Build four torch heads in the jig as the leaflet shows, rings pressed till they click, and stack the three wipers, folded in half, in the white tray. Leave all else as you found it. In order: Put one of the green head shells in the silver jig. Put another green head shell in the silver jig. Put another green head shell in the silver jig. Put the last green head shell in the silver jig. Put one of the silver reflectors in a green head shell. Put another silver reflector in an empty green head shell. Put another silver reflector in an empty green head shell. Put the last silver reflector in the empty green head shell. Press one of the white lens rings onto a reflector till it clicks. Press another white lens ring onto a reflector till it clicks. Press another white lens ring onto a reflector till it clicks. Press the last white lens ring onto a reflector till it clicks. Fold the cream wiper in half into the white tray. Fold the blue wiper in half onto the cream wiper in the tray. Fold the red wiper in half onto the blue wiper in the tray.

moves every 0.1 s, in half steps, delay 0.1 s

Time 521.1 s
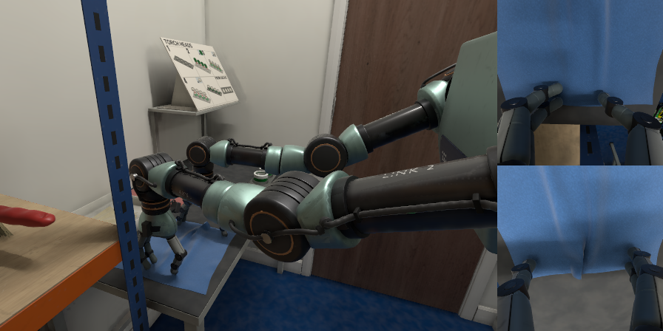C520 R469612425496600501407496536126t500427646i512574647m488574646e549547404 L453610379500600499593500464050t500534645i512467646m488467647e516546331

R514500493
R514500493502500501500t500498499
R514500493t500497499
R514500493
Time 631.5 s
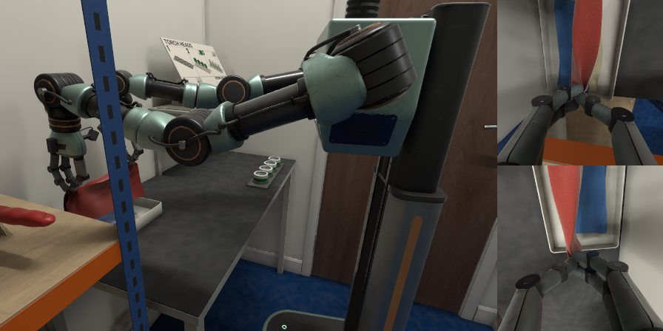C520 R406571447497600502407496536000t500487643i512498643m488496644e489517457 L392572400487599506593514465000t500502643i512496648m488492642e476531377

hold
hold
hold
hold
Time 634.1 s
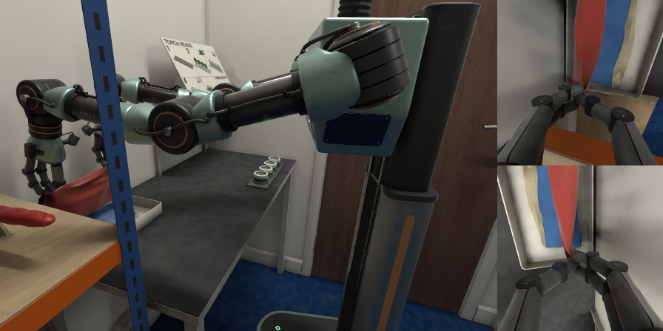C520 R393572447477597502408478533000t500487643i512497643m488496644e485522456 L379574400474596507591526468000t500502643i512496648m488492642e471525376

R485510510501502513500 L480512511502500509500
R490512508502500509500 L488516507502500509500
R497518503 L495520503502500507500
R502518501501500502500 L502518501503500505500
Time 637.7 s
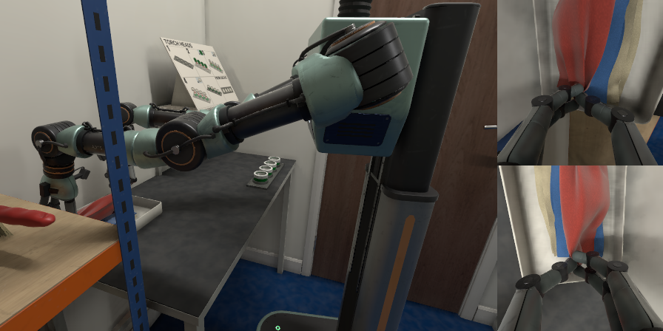C520 R401592445484598491407488535000t500487643i512497643m488496644e490536458 L383596399477597507592524468000t500502642i512497648m488492642e474533375

hold
hold
hold
R502496499 L505496497
hold
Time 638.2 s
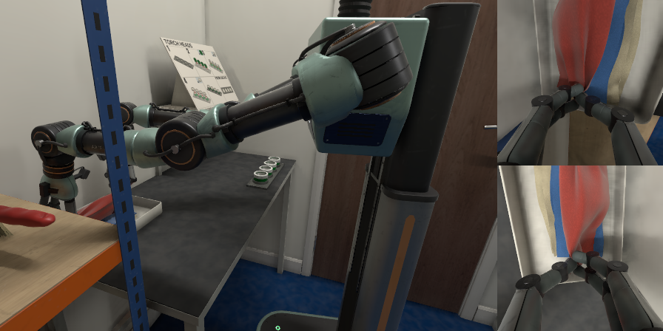C520 R401592445484598491407488535000t500487643i512497643m488496644e490535458 L383596399477597507592524468000t500502642i512497648m488492642e474532375

hold
R504498501
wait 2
R506500500499500498500 L507498498
R508502500499500496500 L509500498501500498500
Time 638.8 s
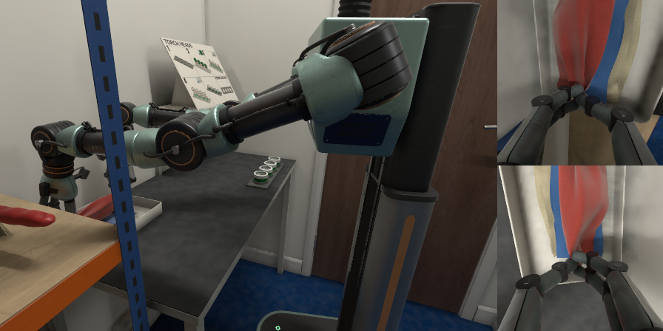C520 R401592445484598490407488535000t500487643i512497643m488496644e490535458 L384596399477597507592524468000t500502642i512497648m488492642e474533375

R511506499502498494500 L509504496499500496500
R516508496502498492500 L511506497499500496500
R518510494500498492500 L514508495499500496500
R518512494500500492500 L516508494499500496500
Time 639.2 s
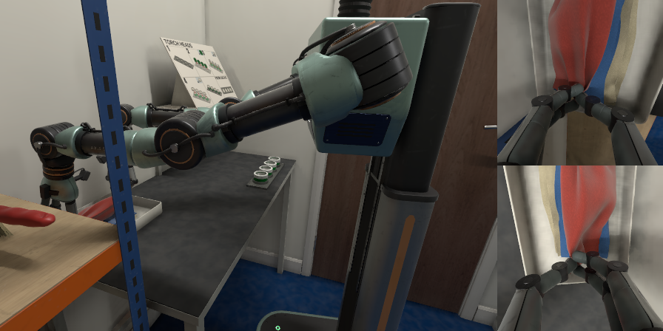C520 R403594444490599491406493534000t500487643i512497643m488496644e489533458 L385598398480598507592521468000t500502642i512497648m488492642e474532374

R518514496500500492500 L514506495499500496500
R518512496498498493500 L513508497
R519512497496498493500 L511506497499500498500
R520512495495500495500 L513508497
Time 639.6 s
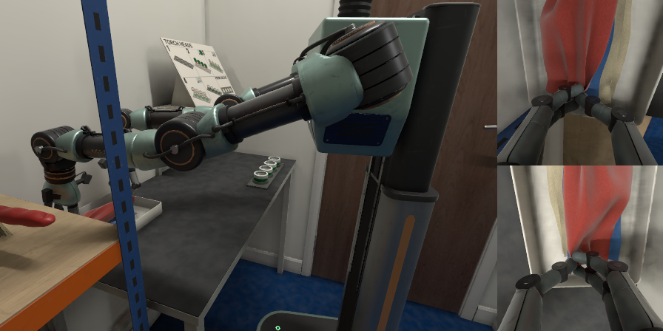C520 R406597443495599490406499533000t500487643i512498643m488496644e488530459 L387600398483598507593518468000t500502642i512497648m488492642e474532374

R518512496497500495500 L511504497
R518512496497500497500 L512508495499500498500
R515506498497500497500 L509504496
R513506499
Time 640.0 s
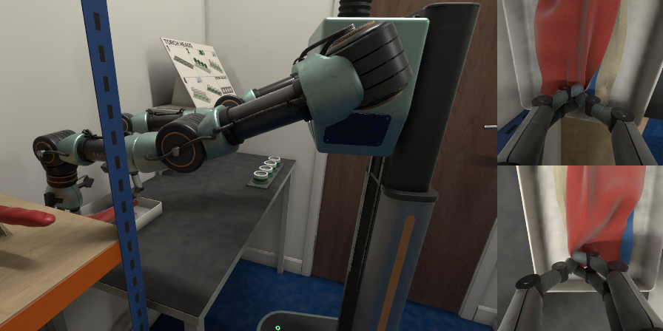C520 R409601442499599487406503533000t500487643i512498643m488496644e488531459 L388602397485599506593516468000t500502642i512497648m488492642e474533374

L506498500
hold
R506496500
hold
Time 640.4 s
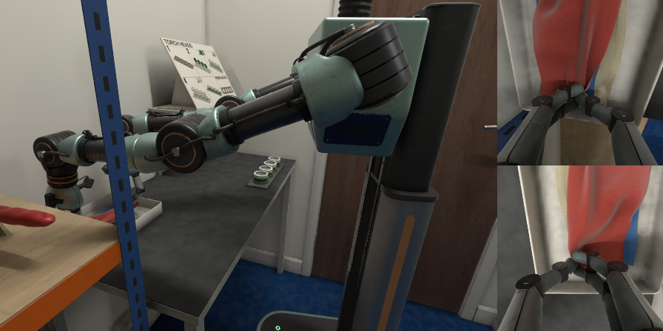C520 R409601442500599487406504533000t500487643i512498643m488496644e488531459 L388603397485599506593516468000t500502642i512497648m488492642e474533374

hold
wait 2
R506498502498498499500 L506498500
R508498500 L507498498
R513500499499500498500 L509500496501500502500
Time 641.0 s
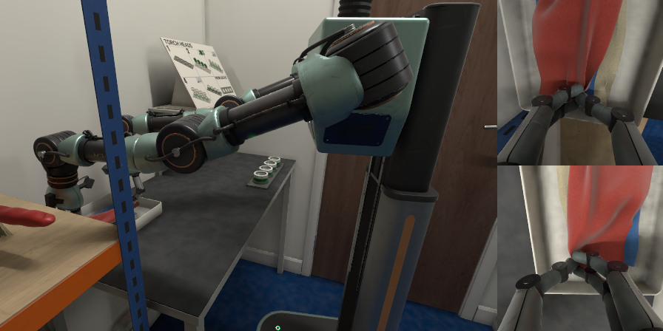C520 R409601442500599486405504532000t500487643i512498643m488496644e488531459 L389603397485599506593516468000t500502642i512497648m488492642e474533374

R516504496497500495500 L511502497501500504500
R515504498497500497500 L511502497501500504500
R517506498497500497500 L511502497501500504500
R519508499497498497500 L512502495501500504500
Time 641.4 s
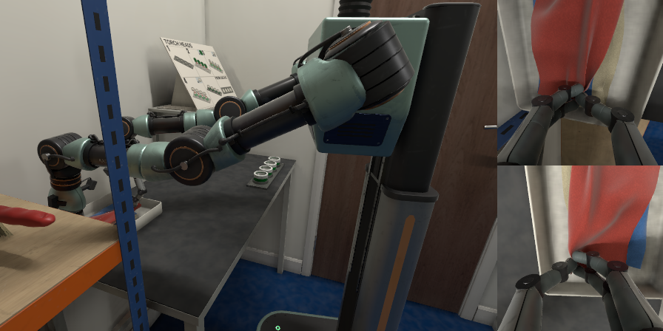C520 R411603441503599485406507532000t500487643i512498643m488496644e488532459 L390603396482598507593519468000t500502642i512497648m488492642e478539374

R515506498497498497500 L511502497501500504500
R515506498497500497500 L509502496501500504500
R513504499497500497500 L507502498
R511504499 L507500498501500502500
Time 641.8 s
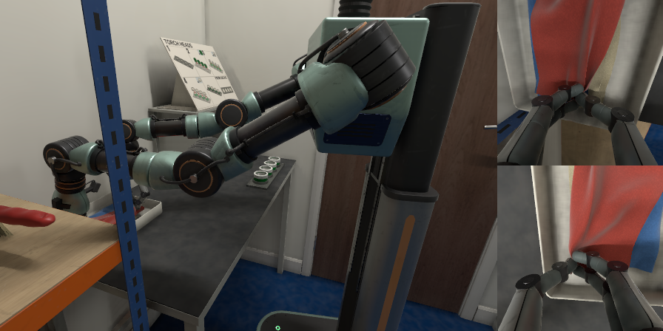C520 R414605440505598482406511532000t500488643i512498643m488496644e489534460 L392605396479598508592522468000t500502642i512497648m488492642e481545373

R508500500 L504498499
hold
hold
hold
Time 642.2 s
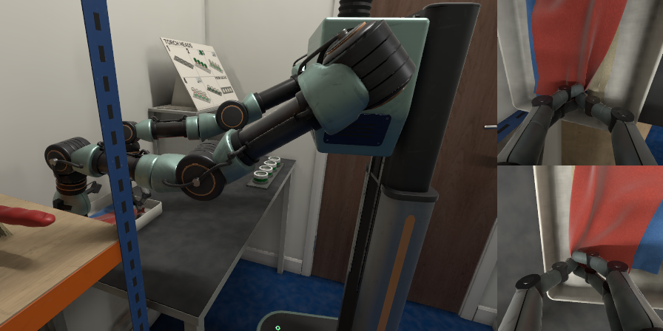C520 R414605440506598482406511531000t500488643i512498643m488496644e490535460 L392605396479597508592523468000t500502642i512497648m488492642e483547373

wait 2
Ri500485492m500483489 Lt500479486i500525485
Rt500514494i500496497m500494495 Lt500489493i500514491m500503499
Rt500499500i500513502m500514501 Lt500508500i500494497m500493502
Rt500489502i500524503m500521501 Lt500521503i500482499m500486504
Rt500486503i500525503m500525502 Lt500524503i500480499m500485504
Ri500518502m500520502 Lt500521503i500481500
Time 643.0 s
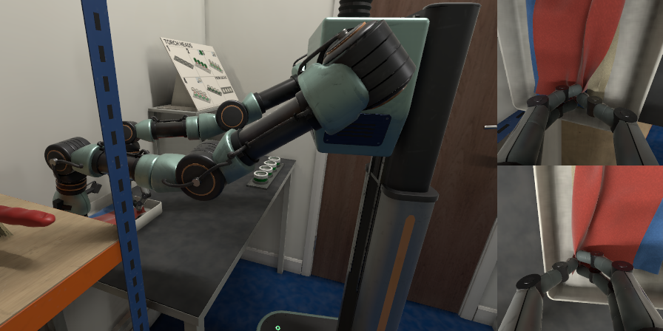C520 R414605440506598482406511531002t500487643i512507644m488505645e490535460 L392605396479597508592523468001t500508642i512492646m488487644e482547373

Rt500495501i500508501m500511501 Lt500508501i500492500m500495501
Ri500502500m500504500 Lt500501501m500499501
Lt500498500
R504496501i500499500 Lt500498500i500501501
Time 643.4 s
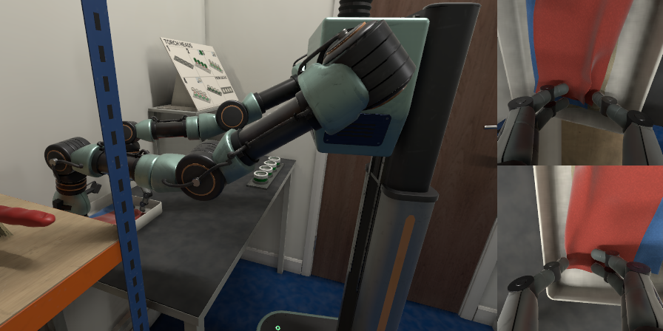C520 R414605440506598482406511531031t500475645i512524647m488523646e490535460 L392605396479597508592523468032t500526646i512476646m488476647e482547373

L504496499
hold
R506494500 L504496499
L504496499
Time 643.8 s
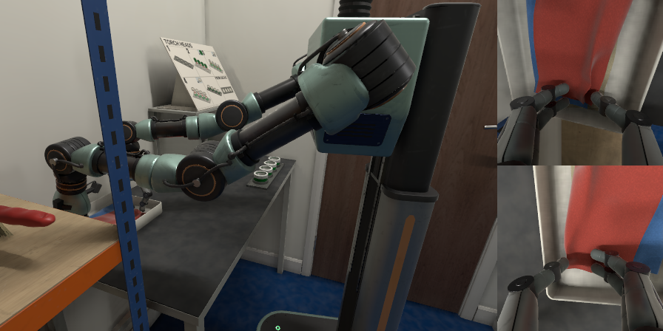C520 R414605440506598482406511531030t500475645i512523646m488523646e489535460 L392605396479597508592523468030t500524645i512477647m488477647e483547373

R506494500 L506494500
R506492500 L506494500
R506492500 L504494499
R506492500 L504492499
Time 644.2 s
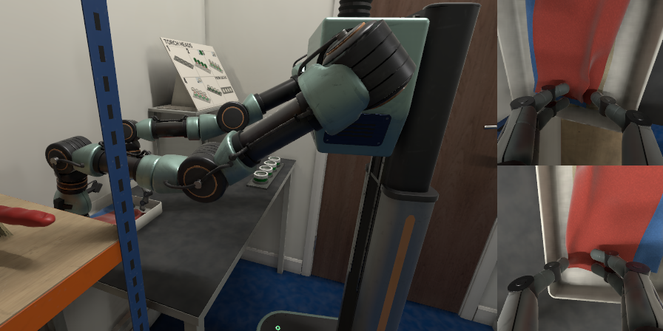C520 R415604440506598482406511531030t500475645i512523646m488523646e490536459 L393604395479597508592523468030t500524645i512477647m488477647e483548373

R506494500
R506494500 L506494500
R506494500 L506494500
R506494500 L504494499
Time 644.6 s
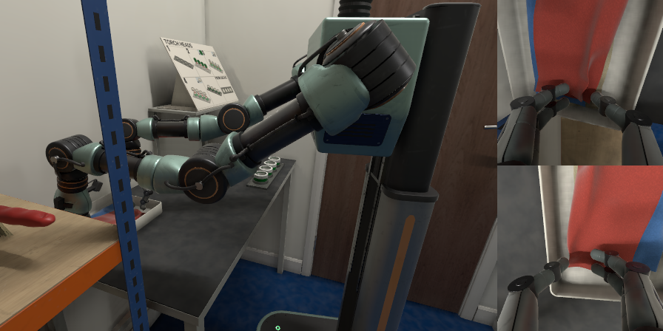C520 R415604440505598482406511531030t500475645i512523646m488523646e491537459 L393603395479597508592523468030t500524645i512477647m488477647e484548373

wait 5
L502498501
hold
hold
L502496501
R504492501501500498500 L502492501
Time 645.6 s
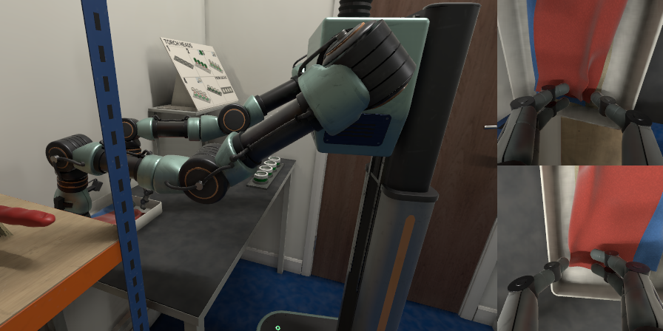C520 R415603440506598482406511531030t500475645i512523646m488523646e491537459 L393603395479597508592523468030t500524645i512477647m488477647e484548373

R504488501 L504488501499500498500
R501478502502500499500 L503480503
R499470502505500497500 L503472503499500496500
R497460503507500496500 L503462503498500493500
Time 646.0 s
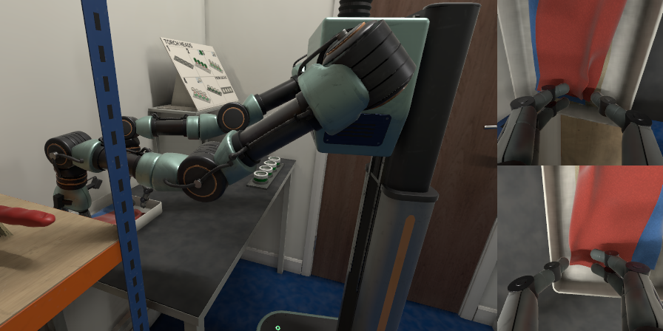C520 R415601440507598483406512531030t500475645i512523646m488523646e490536459 L393601396480598507592522468030t500524645i512477647m488477647e483547373

R498458506507500496500 L503458503498500493500
R498454508509500496500 L503456505498500493500
R498454508509500498500 L505456505496500493500
R500454508509500498500 L505454505496500493500
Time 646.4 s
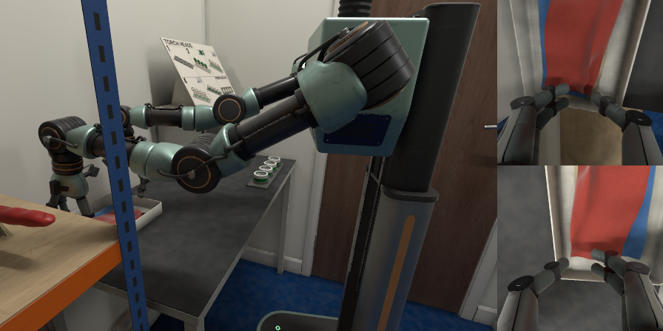C520 R413593441510599488406513532030t500475645i512523646m488523646e487529458 L394593396485599506593516468030t500524645i512477647m488477647e480543374

R501454511511500499500 L505454503498500493500
R500460508511500499500 L503460503500500494500
R500468506508500500500 L503466503499500496500
R503474505 L503476503499500498500
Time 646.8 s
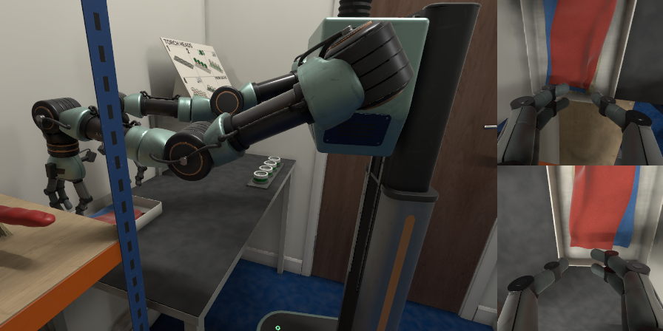C520 R412584443511599496406512533030t500475645i512523646m488523646e485524457 L394584397490599504594511468030t500524645i512477647m488477647e477537376

R505484503502500499500 L503486503499500498500
hold
hold
R506498502 L504498499
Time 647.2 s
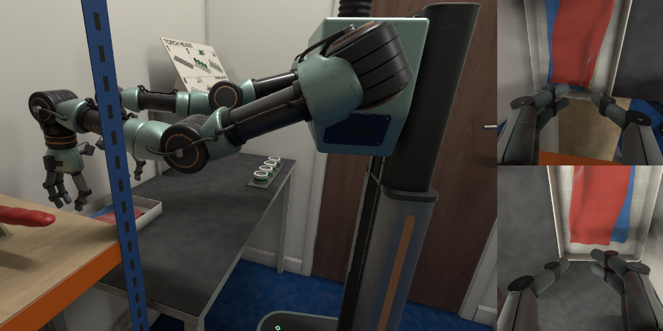C520 R412580444511599498406511534030t500475645i512523646m488523646e484521457 L394581398492600503594509468030t500524645i512477647m488477647e475534376

hold
hold
hold
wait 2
R508498500
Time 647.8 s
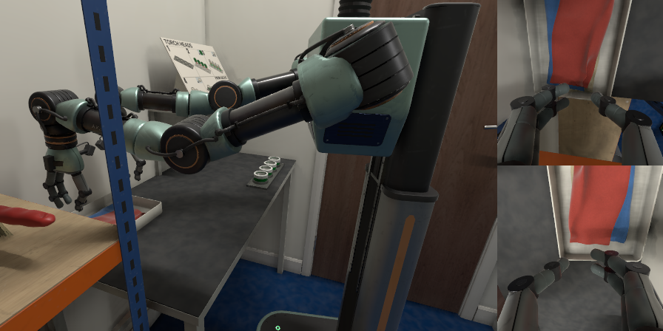C520 R412580444511599498406511534030t500475645i512523646m488523646e484521457 L394581398492600503594509468030t500524645i512477647m488477647e476534376

hold
hold
hold
R506496502t500491500i500509500m500509500 L504496501t500508500i500492500m500492500
R506494502t500483500i500518500m500517500 L504494499t500517500i500484500m500484500
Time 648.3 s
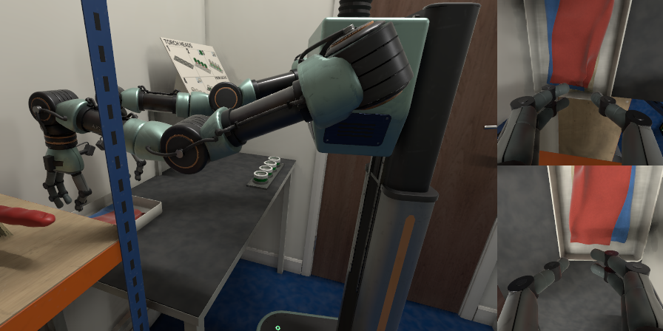C520 R412580444511599498406511534030t500475645i512523646m488523646e485522457 L394581398492600503594509468030t500524645i512477647m488477647e476534376

R508490502t500477500i500524500m500524500 L506490500499500498500t500524500i500476500m500476500
R507486504t500482500 L506488500499500496500
R507484504498500499500m500511500 L508484500499500496500m500488499
R509482505 L509482498497500495500
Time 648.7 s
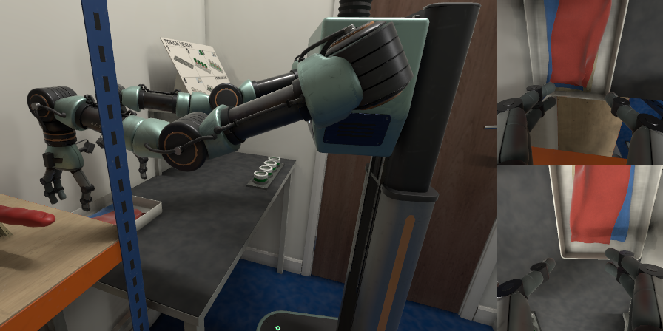C520 R412579444511599498406511534075t500453646i512545647m488546647e485523457 L395579398494600503594507468075t500547646i512455647m488455647e475533376

R509482505499500498500 L508480500497500495500
R509482505 L508482500498500493500
R509484505499500498500 L508484500
R508488502 L506486500499500496500
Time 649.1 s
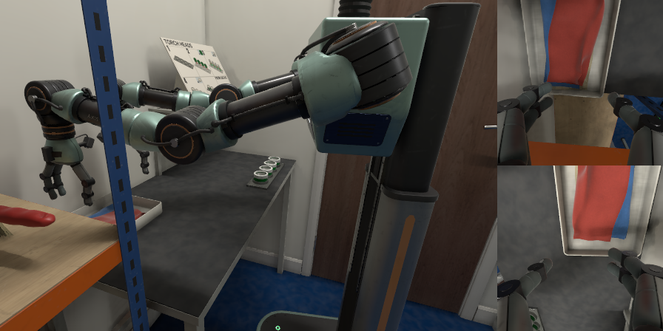C520 R413575445513599497407513533079t500451645i512547647m488547647e485523457 L396575398498600501595502467080t500549645i512452647m488452646e474530377

R506490502 L506490500
R506492502 L506492500
hold
hold
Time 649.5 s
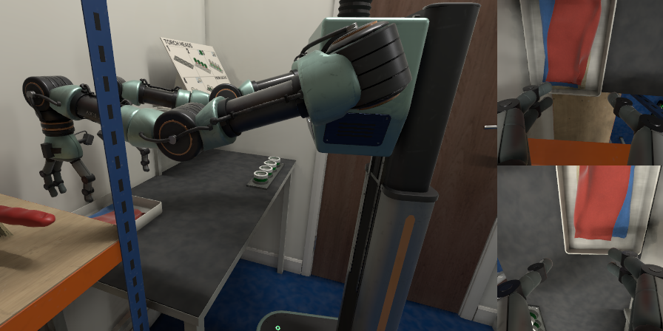C520 R414574445513599496407514533079t500451645i512547647m488547647e485523458 L396574398500600501595501467080t500549645i512452647m488452646e473529377

hold
B497500498
B487499493
B472498485
B459497478
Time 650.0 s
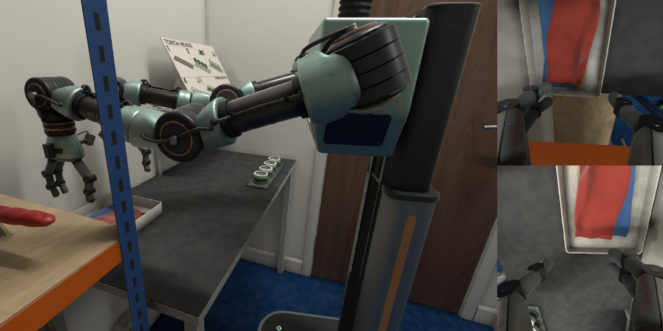C520 R415574446514599496407514534079t500451645i512547647m488547647e488523458 L397575399500600501594500467080t500549645i512452647m488452646e475529378

B448497472
B442497469
B440497467
B444497468
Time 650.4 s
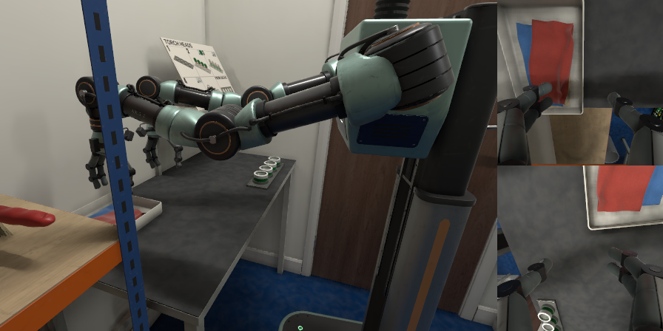C520 R441574457513599495410514542079t500451645i512547647m488547647e513524462 L420574411500600501591501459080t500549645i512452647m488452646e494529383

B448497471
L496502499 B456498475
B468498482
B482499490
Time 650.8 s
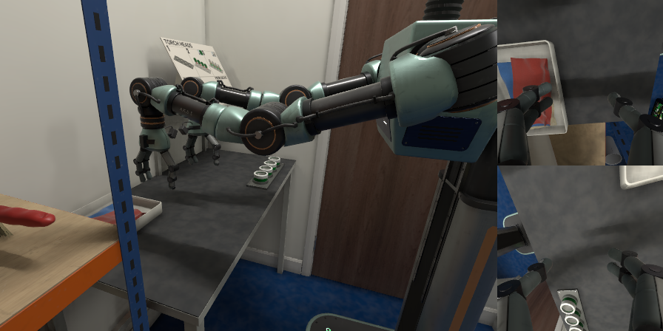C520 R468574466512599494414514549079t500451645i512547647m488547647e540523465 L443574422500600501587501451080t500549645i512452647m488452646e514528388

hold
hold
hold
hold
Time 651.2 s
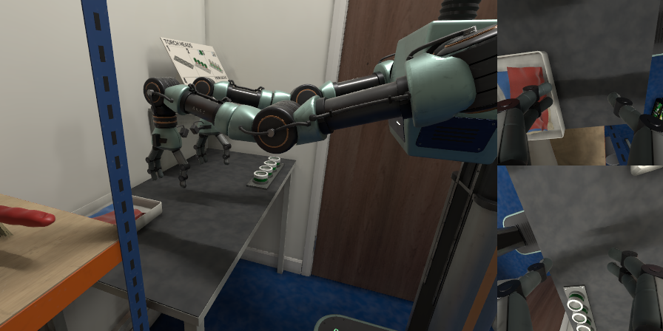C520 R473574467512599494415514551079t500451645i512547647m488547647e545522466 L447574424500600501586501450080t500549645i512452647m488452646e518528388

hold
hold
hold
hold
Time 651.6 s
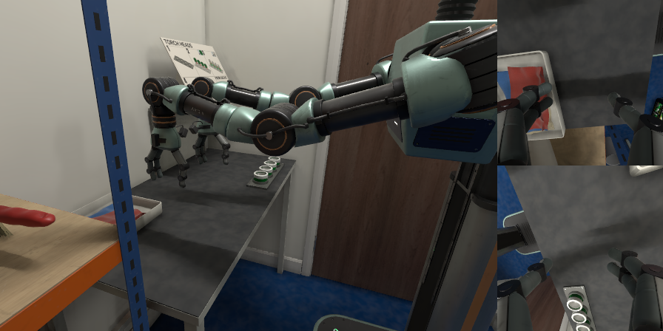C520 R473573467512599494415514551079t500451645i512547647m488547647e546523465 L447574424500600501586501450080t500549645i512452647m488452646e518529388

hold
hold
hold
hold
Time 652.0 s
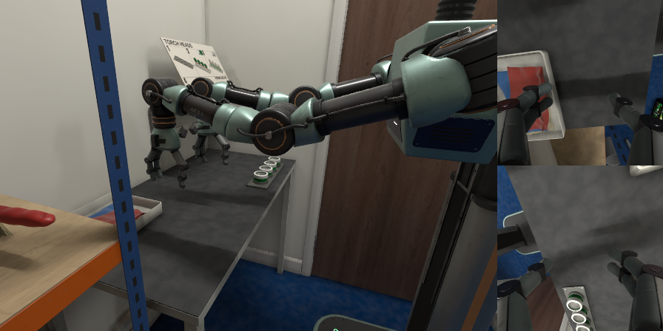C520 R473574467513599494415514551079t500451645i512547647m488547647e546523465 L447574424500600501586501450080t500549645i512452647m488452646e518528388

hold
hold
hold
hold
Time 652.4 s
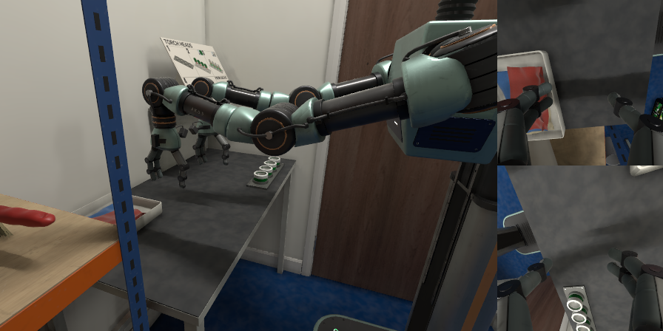C520 R473574467513599494415514551079t500451645i512547647m488547647e546523465 L447574424500600501586501450080t500549645i512452647m488452646e518528388

hold
hold
hold
hold
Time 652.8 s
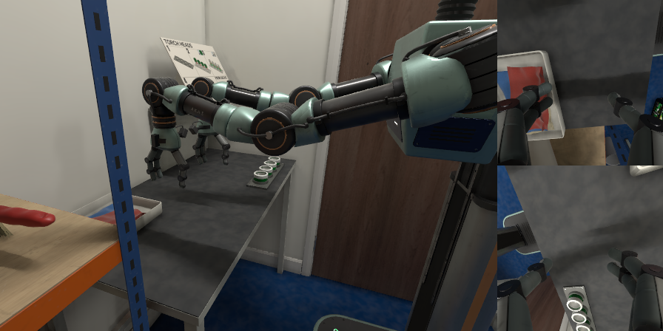C520 R473574467512599494415514551079t500451645i512547647m488547647e546523465 L447574424500600501586501450080t500549645i512452647m488452646e518528388

done
